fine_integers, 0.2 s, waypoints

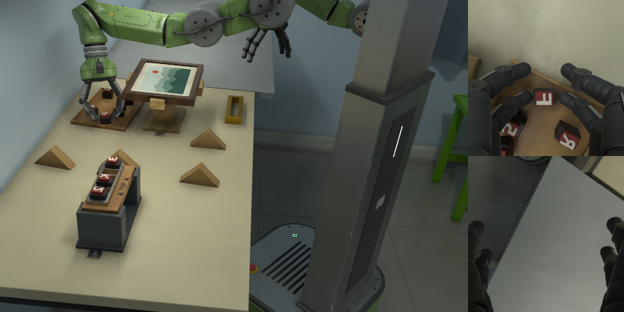R 365 -110 96, 0 -1 -100, 34 94 -1, 126, tips 18 -74 147, 18 74 147, -18 74 147, -18 -74 147. L 429 488 37, -37 15 -92, 51 86 -7, 31, tips 18 23 147, 18 -24 146, -18 -23 146, -18 23 147. Base. Camera -592 1201 672, 54 -67 -52, -74 -66 9
36510,-10975,9630,-5383,-30935,91,12610,1842,-7383,14667,1842,7365,14673,-1842,7365,14673,-1842,-7365,14673,42915,48794,3669,-7477,-26290,-593,3113,1842,2306,14671,1842,-2407,14634,-1842,-2340,14640,-1842,2324,14681,0,0,0

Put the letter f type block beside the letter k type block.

36483,-11006,9634,-5288,-30942,75,12610,1842,-7381,14668,1842,7362,14674,-1842,7362,14674,-1842,-7362,14674,42893,48790,3682,-7345,-26329,-528,2458,1842,2008,14671,1842,-2114,14634,-1842,-1999,14639,-1842,2006,14681,3,2,-1
